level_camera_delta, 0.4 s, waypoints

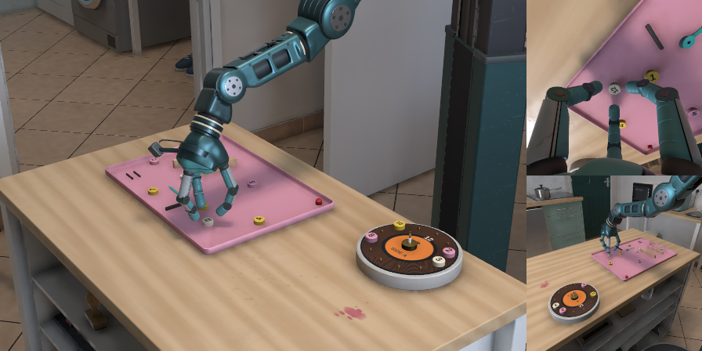R -127 820 1497, 0 100 0, 63 0 78, 41, tips 0 -29 152, 25 14 152, -25 14 152. Base. Camera 860, -1 45 89, 100 2 0

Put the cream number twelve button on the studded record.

R504512501500500500491t500505500i497498500m504498500 B500500500
